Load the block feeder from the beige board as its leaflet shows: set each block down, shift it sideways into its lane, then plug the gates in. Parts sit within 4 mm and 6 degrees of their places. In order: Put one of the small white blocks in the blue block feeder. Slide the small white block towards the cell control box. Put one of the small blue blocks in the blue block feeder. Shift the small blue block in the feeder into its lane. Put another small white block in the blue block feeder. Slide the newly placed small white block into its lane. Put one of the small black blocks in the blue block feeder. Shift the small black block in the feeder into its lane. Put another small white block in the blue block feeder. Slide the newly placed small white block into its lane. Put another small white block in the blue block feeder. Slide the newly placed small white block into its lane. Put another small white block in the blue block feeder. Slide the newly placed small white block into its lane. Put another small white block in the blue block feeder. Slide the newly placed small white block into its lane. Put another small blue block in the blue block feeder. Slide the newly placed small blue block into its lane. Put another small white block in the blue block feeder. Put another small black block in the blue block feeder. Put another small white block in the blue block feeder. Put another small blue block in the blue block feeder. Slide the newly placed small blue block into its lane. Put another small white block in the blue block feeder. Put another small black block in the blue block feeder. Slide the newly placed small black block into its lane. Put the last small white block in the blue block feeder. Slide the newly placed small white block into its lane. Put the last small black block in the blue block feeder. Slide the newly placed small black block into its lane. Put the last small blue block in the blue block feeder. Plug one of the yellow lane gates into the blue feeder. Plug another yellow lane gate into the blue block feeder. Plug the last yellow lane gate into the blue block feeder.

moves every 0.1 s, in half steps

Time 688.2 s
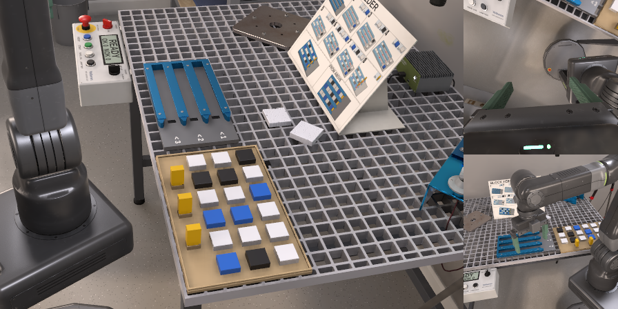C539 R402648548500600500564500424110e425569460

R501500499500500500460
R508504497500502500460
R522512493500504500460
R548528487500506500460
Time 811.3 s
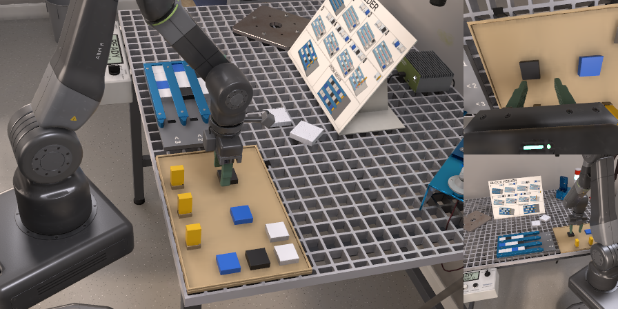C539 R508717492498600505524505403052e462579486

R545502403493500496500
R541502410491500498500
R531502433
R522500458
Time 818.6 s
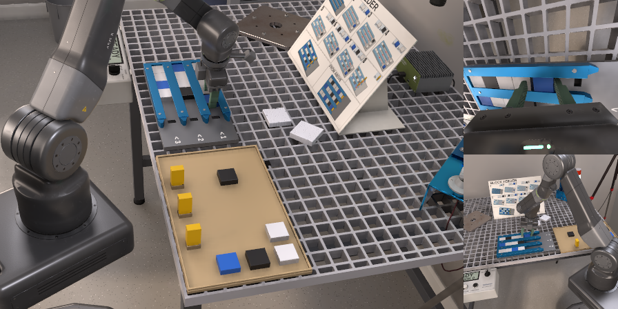C539 R499721576494597524523525406052e458592523

R495500512
hold
R500498500
hold
R500496497
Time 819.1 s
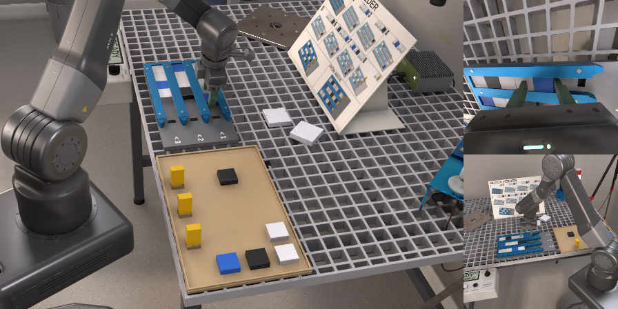C539 R498721578494597524523525406052e458592524

R501486493499500499500
R503474481494500497500
R511472456491500498500
R521474430491500498500
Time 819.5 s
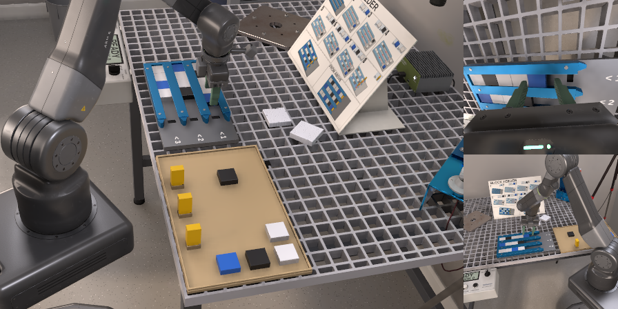C539 R500716571495598520523521405052e456589520

R528484407493500499500
R532496397494500497500
R533502392494500497500
R533502392493500499500
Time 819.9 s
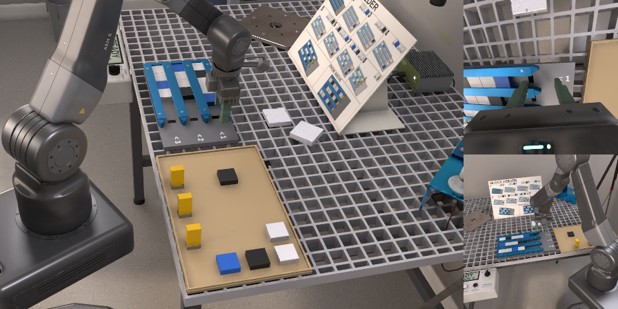C539 R507715549497599516523516404052e459585510

R533502392493500499500
R532502394494500497500
R532502394494500497500
R532502394493500499500
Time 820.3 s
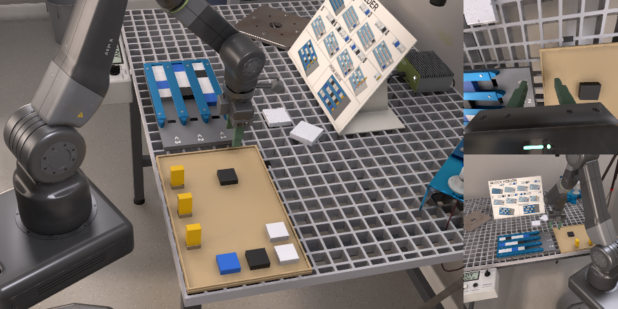C539 R514716526497599512524512404052e463583501

R535502394493500499500
R533502392494500497500
R532500394494500497500
R532500394493500499500
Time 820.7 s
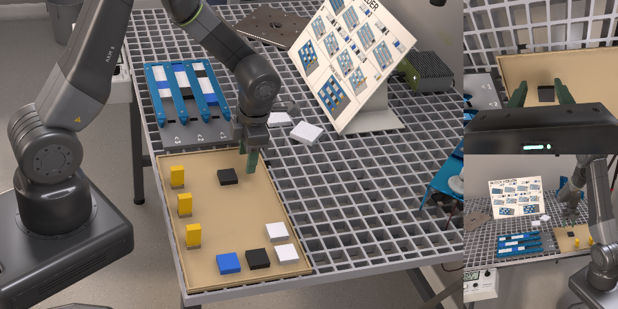C539 R522716503498600508524508403052e468583492

R534502395493500499500
R535502394494500497500
R535502394493500496500
R534502395491500498500
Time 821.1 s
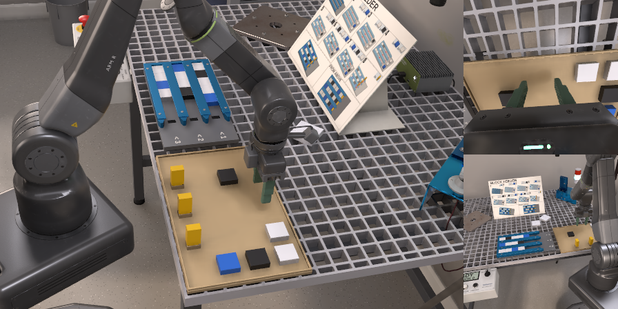C539 R529717480499600504524504403052e474584482

R531502398493500499500
R531502404494500497500
R524500427494500497500
R513500453
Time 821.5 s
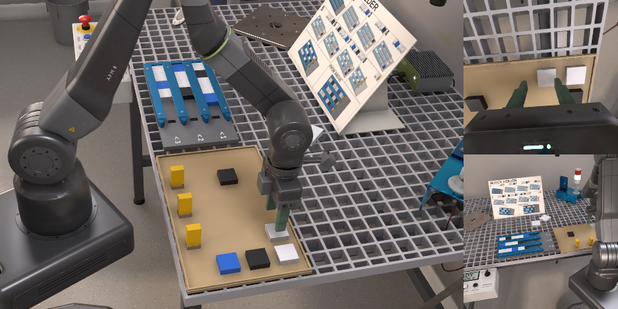C539 R535717462500600500524500403052e479586473

R506498478
hold
hold
hold
hold
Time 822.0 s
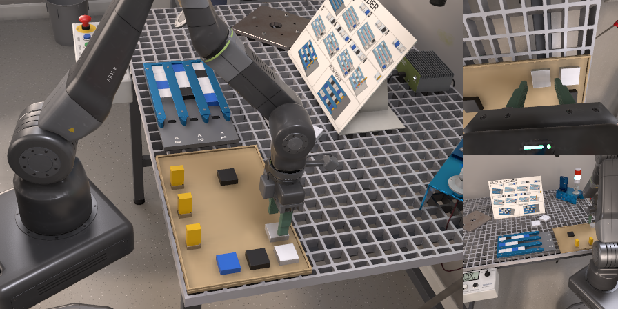C539 R536717460500600500524500403052e479586472

hold
hold
R497500503
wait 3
R499510499
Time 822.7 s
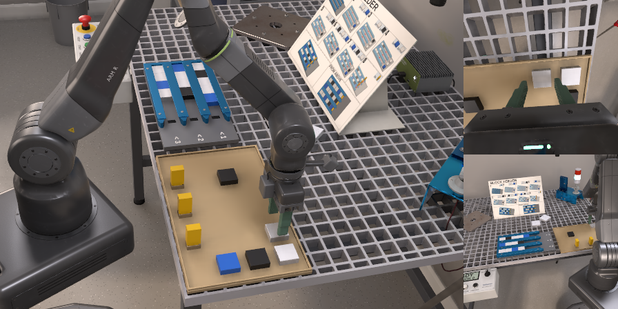C539 R536718461500600500524500403052e479586472

R500524497
R500530497
R499526499
R497518500
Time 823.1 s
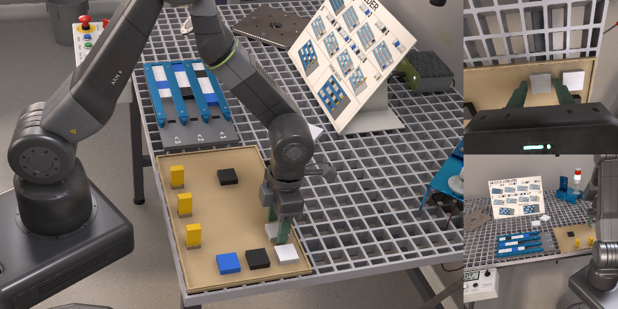C539 R536723460500600500524500403052e484589472

R497510500
hold
hold
R499498501500500500460
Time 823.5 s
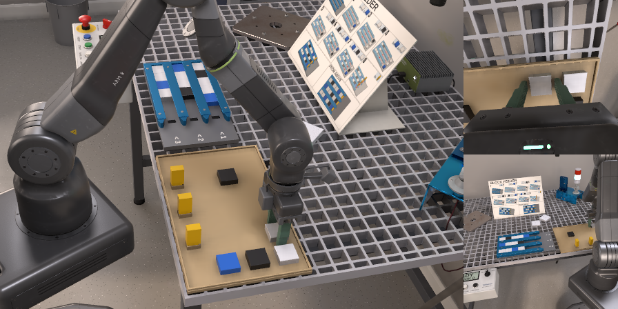C539 R536725460500600500524500403052e485590473

R499498501500500500460
R497498500500500500460
R497498500500500500460
R497498500500500500490
R497498500500500500490
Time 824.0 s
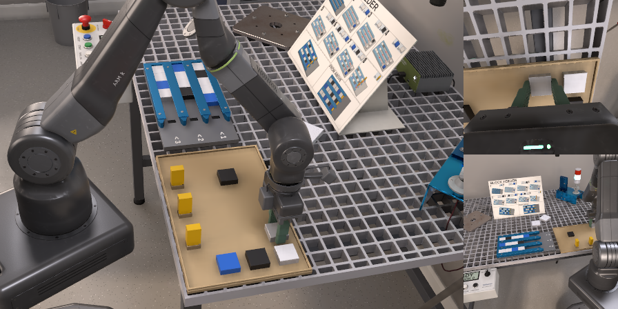C539 R536725460500600500524500403039e485590473

R497496500500500500490
R499482501
R495470506
R483466525
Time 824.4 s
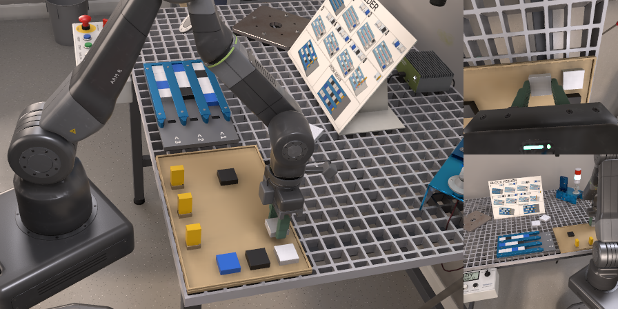C539 R536722460500600500524500403039e482588473

R471470547
R458482573
R449494591
R445498599
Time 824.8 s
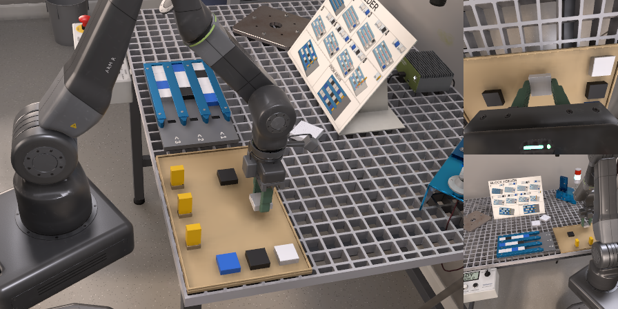C539 R528718475500600499524499403039e474584480

R443500597
R443500597
R445500599
R445498599
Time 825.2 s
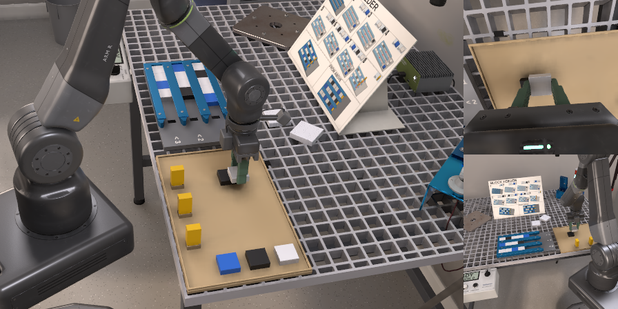C539 R515718499500600499524499403039e466581490

R443498597
R443500597
R445500599
R445500599
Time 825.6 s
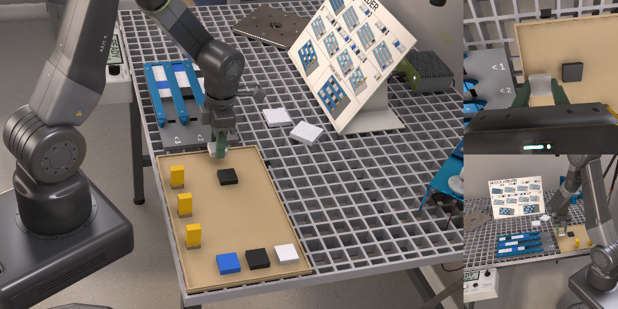C539 R503718520500600499524499403039e458581500

R446500597
R450504596
R456510593
R469512572
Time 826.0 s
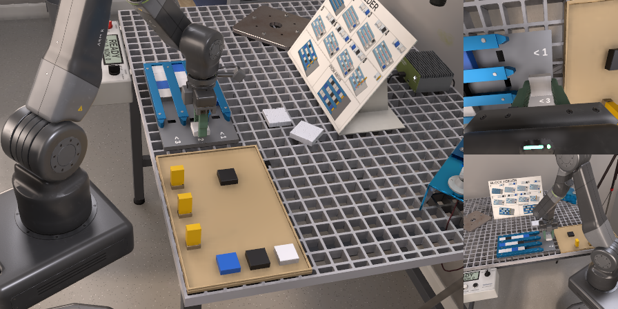C539 R493719540500600499524499403039e452583510

R484512547
R494506522
hold
hold
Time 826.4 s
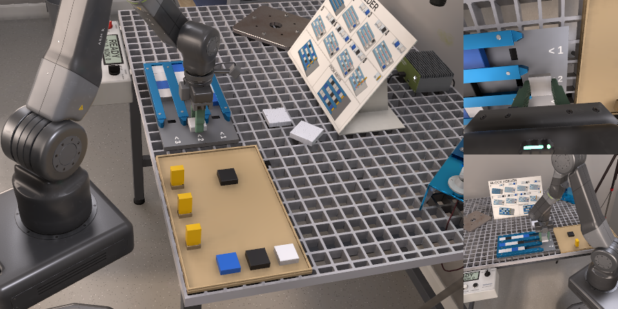C539 R491721545500600500524500403039e452584514

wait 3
R500500497
R501500496
hold
hold
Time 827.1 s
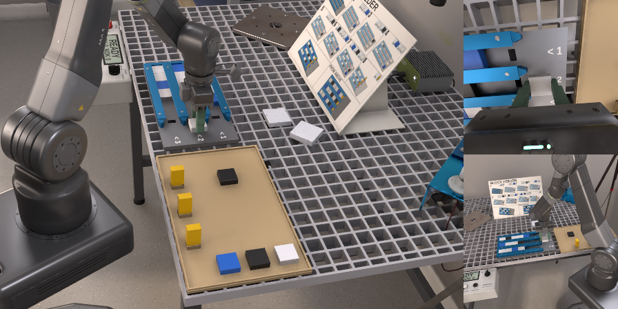C539 R492721544500600500524500403039e452584514

hold
R499504499
R500510500
R499510501
R500506500500500500513
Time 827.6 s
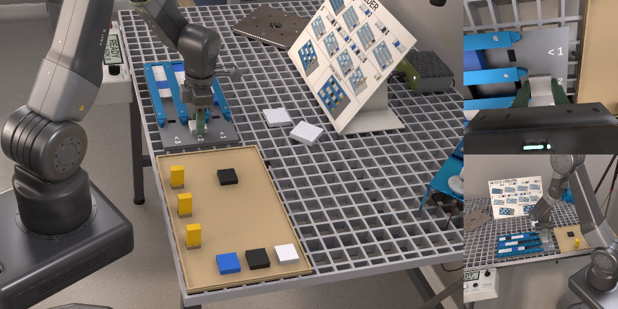C539 R492723545500600500524500403039e453585515

R499502499
hold
hold
hold
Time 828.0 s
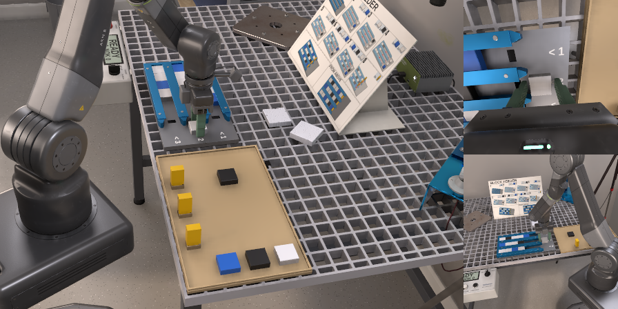C539 R492723545500600500524500403052e453586516

hold
R499500499501500499500
R496498510506500500500
R493496523509500502500
R487494547516500504500
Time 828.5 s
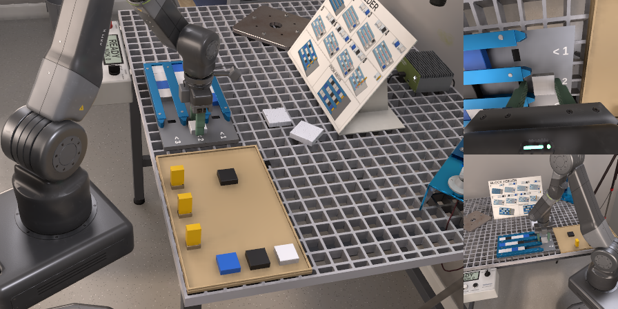C539 R491723547499600503524503403052e453585516

R482492567523500505500
R481490574524500506500
R481490572523500507500
R482492570519500506500
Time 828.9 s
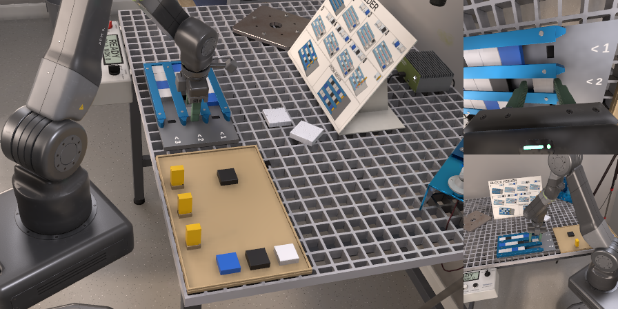C539 R487721563495598519523520405052e451586518

R483494563511500502500
R487496547507500501500
R491498527
R496498510
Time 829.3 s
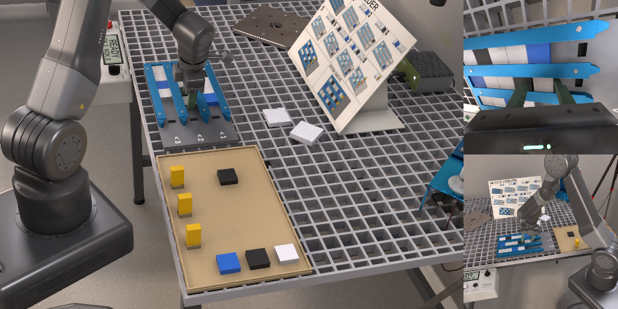C539 R485721573494597525523526406052e450588521

R499498501500500500500
hold
hold
R500486492499500499500
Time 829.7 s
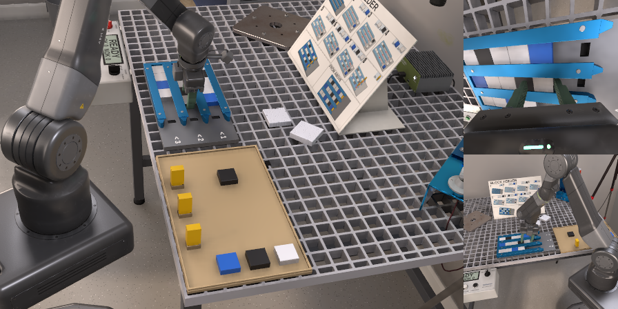C539 R485721574494597525523525406052e450588521

R505474480494500497500
R513470453491500498500
R524476427489500498500
R533488405489500498500
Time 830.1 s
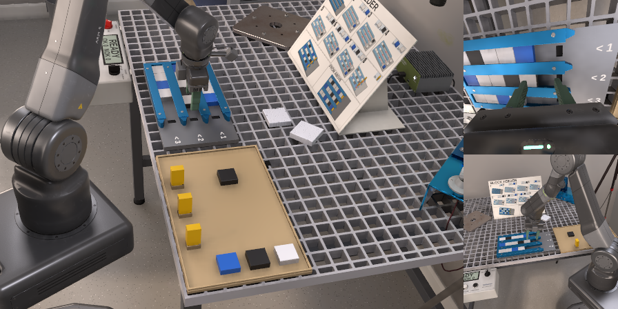C539 R488715562496598518523519405052e449584515

R538498396490500496500
R539502392490500496500
R536504392490500499500
R538504391490500499500
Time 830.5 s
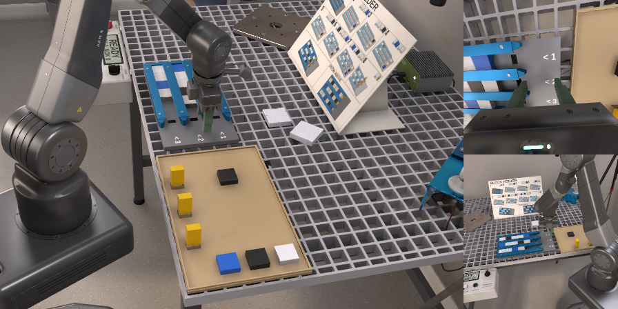C539 R496716542497599512524512404052e453581506

R538504391490500496500
R538504391490500496500
R538504391490500496500
R538504394490500496500
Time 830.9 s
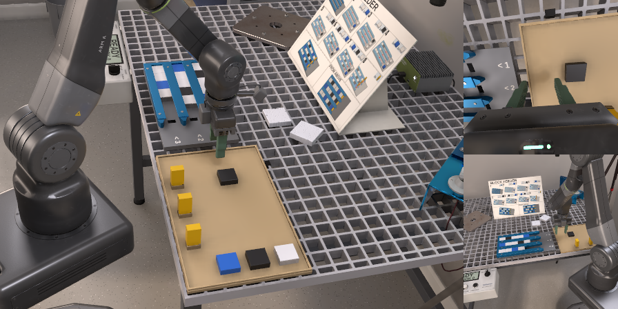C539 R504717519499600506524506403052e458580498

R535504402491500498500
R528502425493500499500
R518502451493500499500
R507500477
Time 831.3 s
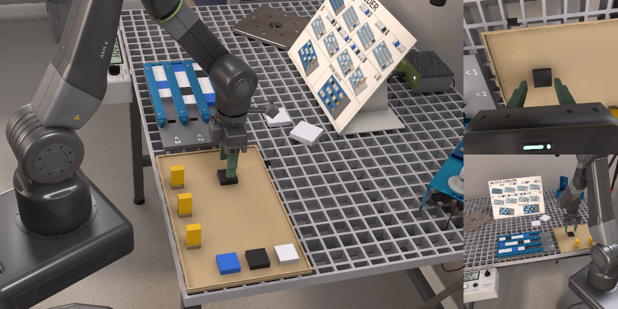C539 R510717502500600500524500403052e462580492

R501500493
hold
hold
hold
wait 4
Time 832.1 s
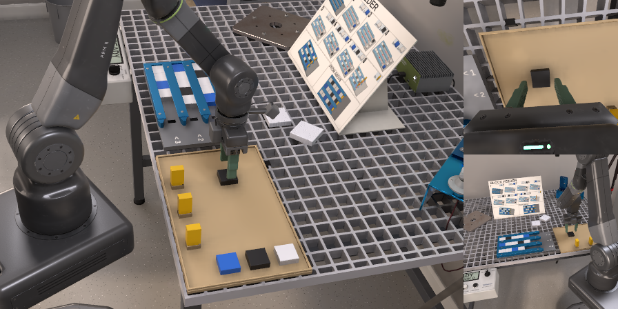C539 R510718501500600500524500403052e462580492

R499512501
R499524501
R499530499
R499526499
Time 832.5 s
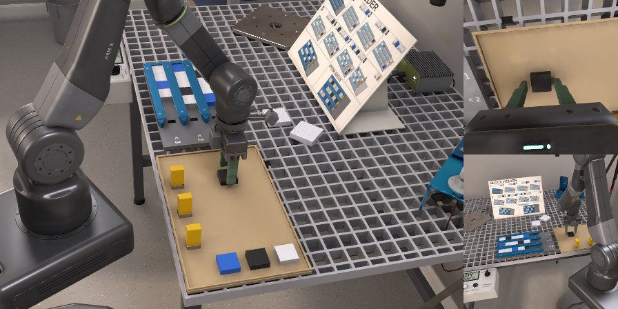C539 R510722502500600500524500403052e466582494

R499520499
R499510499501500499500
hold
R497500500
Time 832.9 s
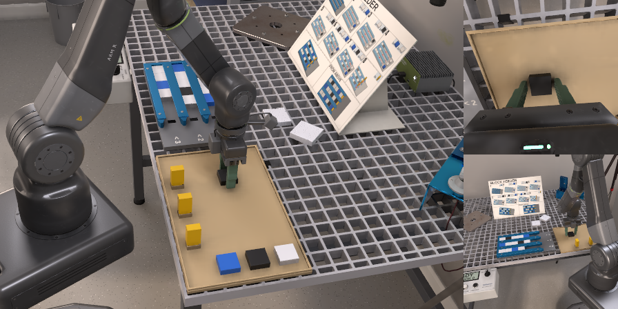C539 R510725501500600500524500403052e468584496

hold
R499500499500500500460
R499498499500500500460
R499498499500500500460
hold
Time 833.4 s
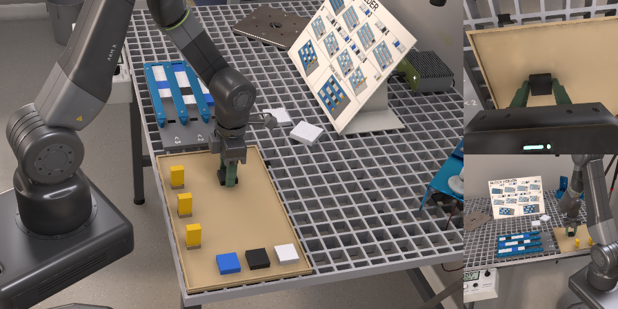C539 R510725501500600500524500403039e468584496

R499500501500500500490
R499500501500500500490
R499492499500500500490
R499478499
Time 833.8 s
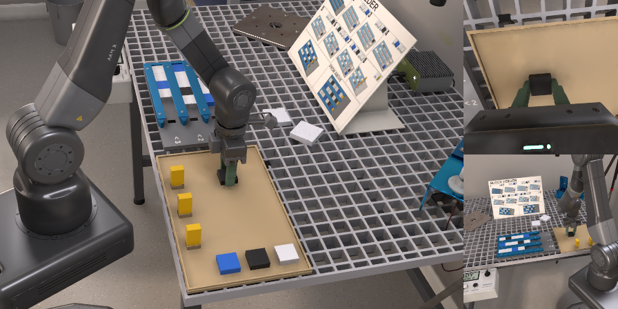C539 R510724502500600500524500403039e468584495

R490468508
R478468521
R459476539
R443486556
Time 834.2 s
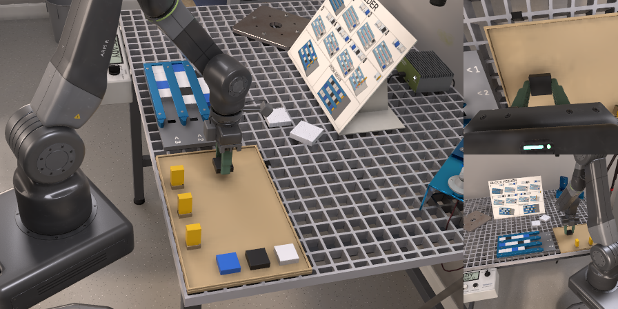C539 R507719505500600500524500403039e460580495

R432494571
R430498574
R428500573
R428500573
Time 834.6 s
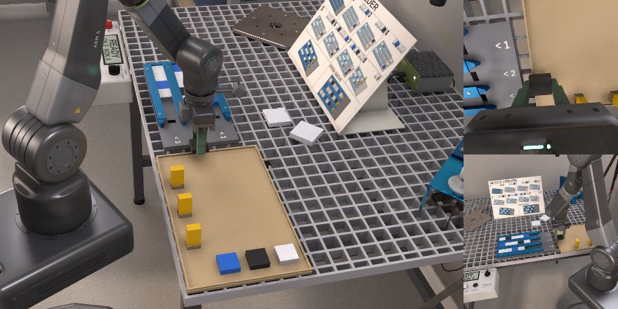C539 R491718522501600499524499403039e451579501

R433504574
R441508576
R458512567
R477512549
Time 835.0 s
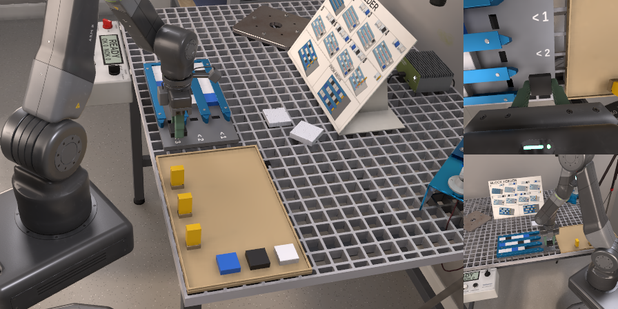C539 R479719537501600499524499403039e444580509

R490508529
hold
hold
hold
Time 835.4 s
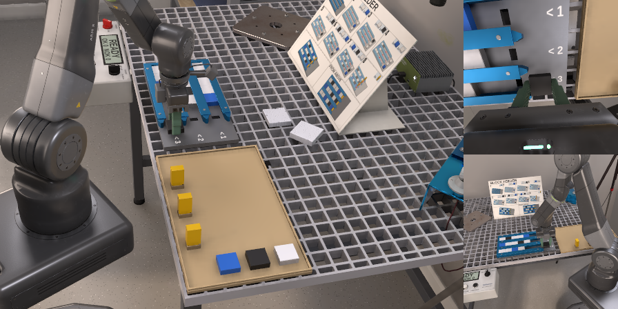C539 R478721541500600500524500403039e444581512

hold
hold
R501500499
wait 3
R499506499
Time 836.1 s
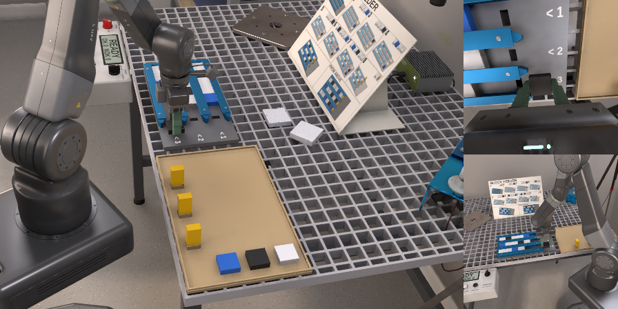C539 R478721541500600500524500403039e444581512

R499512499
R499512499
R499506499500500500513
R500502497
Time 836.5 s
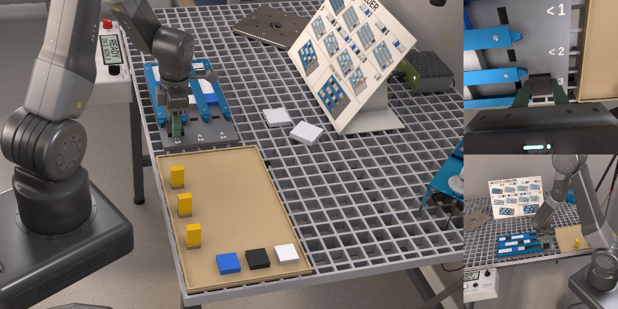C539 R478723541500600500524500403039e445582514

hold
hold
hold
hold
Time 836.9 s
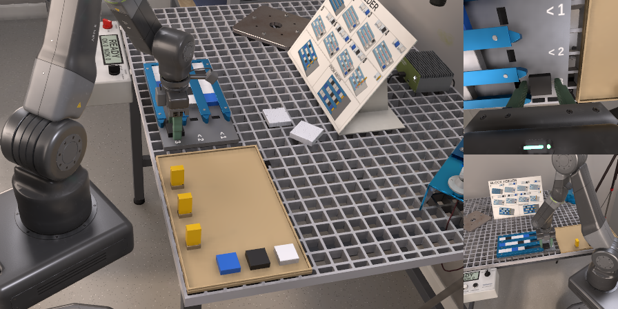C539 R478723541500600500524500403052e445582514

R499500501
R496498510504500501500
R494496524509500502500
R488492549516500504500
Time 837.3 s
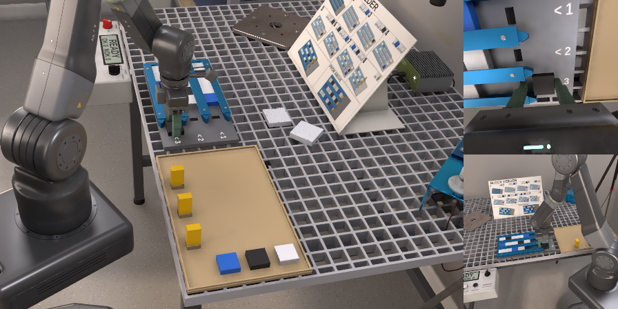C539 R477723545499600504524504403052e445582514

R482492567523500505500
R479490573527500506500
R481490572524500506500
R483492569517500505500
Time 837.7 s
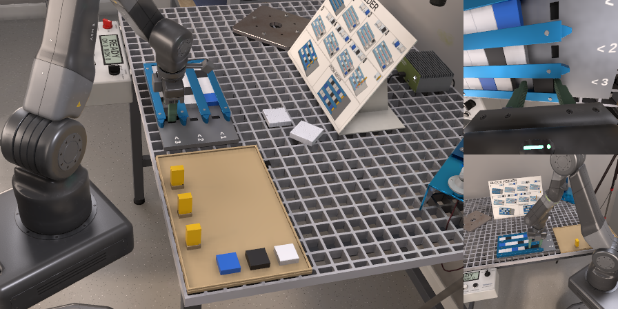C539 R473721561495598521523522405052e443583515

R483496563511500502500
R487498547
R493498529
R498498511501500501500
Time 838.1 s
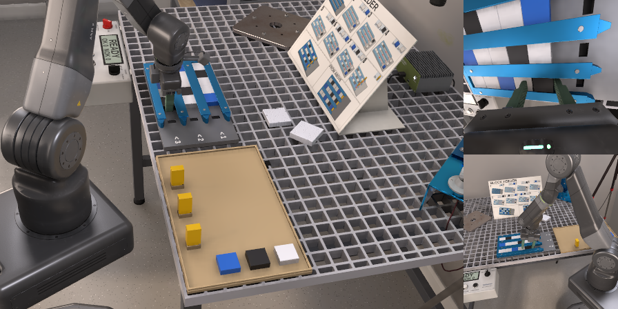C539 R471721571495597525523525406052e442584519

hold
hold
R499498499
R500496497
R500486492497500500500
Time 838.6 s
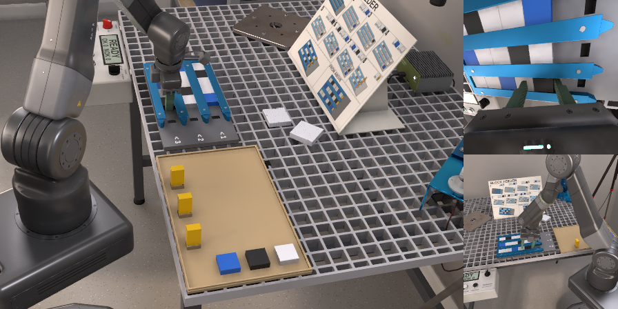C539 R471721571494597525523526406052e442584519

R503476481494500497500
R515472460491500498500
R531474436491500498500
R543484417493500499500
